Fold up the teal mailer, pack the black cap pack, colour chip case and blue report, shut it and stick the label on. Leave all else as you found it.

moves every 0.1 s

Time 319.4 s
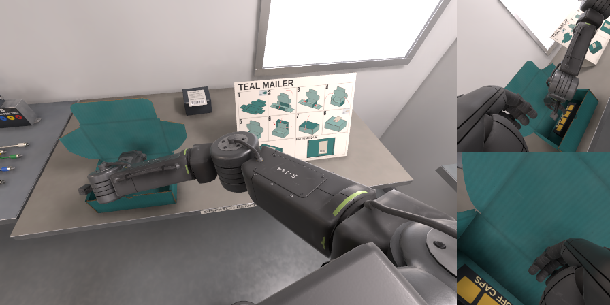C549 R423638351496596528487471595048t512508605i518570605m503570605r489570602l477572592e502585316 L398580276510596524465526410062t513498605i518424605m503423605r489423602l477422591e384553171

R501476499e497474497 L501476500e500472500
R501483499e497480497 L501483499e500478500
hold
L502497499
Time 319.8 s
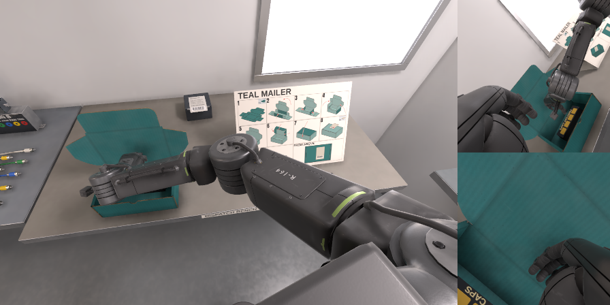C549 R423640351496596528487472595048t512508605i518570605m503570605r489570602l477572592e502584316 L398582276510596524465526410062t513498605i518424605m503423605r489423602l477422591e384552171

hold
hold
hold
hold
R505481493500500501500e498468512
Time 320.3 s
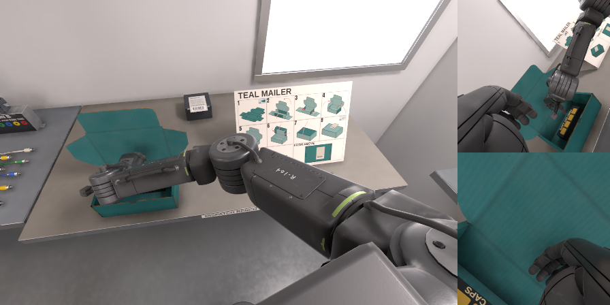C549 R423640351496596528487472595048t512508605i518570605m503570605r489570602l477572592e502584316 L398582276510596524465526410062t513498605i518424605m503423605r489423602l477422591e384552171

R511464488e498437521
R522452486500499500500e503417525
R532452488498497498500t500499500i500502501m500502500r500501500l500501500e515422523
R543456493497493497500e529427521
